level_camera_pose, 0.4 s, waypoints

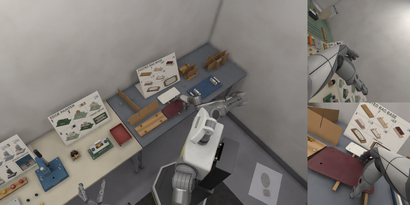R 306 1689 1078, -17 98 -4, -62 -7 78, 104, tips 8 -13 132, 25 114 134, 6 115 134, -11 116 130. L -276 1247 280, -18 -17 97, 98 -2 18, 104, tips 9 10 133, 25 -112 135, 7 -113 135, -11 -113 131. Base. Camera 1735, 4 84 54, 100 -4 0
R577922519483598496438493578104t500500500i500500500m500500500r500500500 L431812320482483597598498518104t500500500i500500500m500500500r500500500 B500500500

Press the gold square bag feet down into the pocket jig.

R576914519
